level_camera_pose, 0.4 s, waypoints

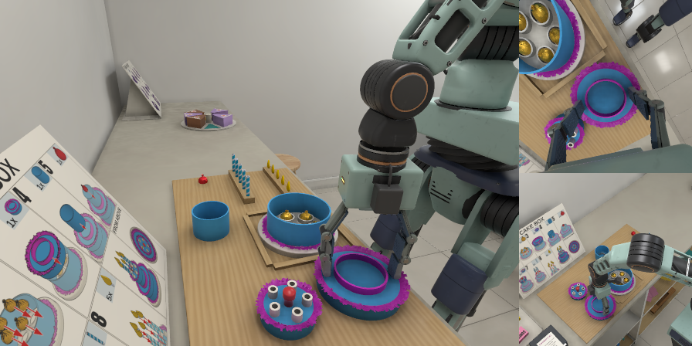R 170 332 384, 0 100 0, 100 0 -3, 98. Base. Camera 383, 1 40 91, 100 -2 0
R543583346500600500600500497098 B500500500

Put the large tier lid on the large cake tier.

R543583346500600500600500497079
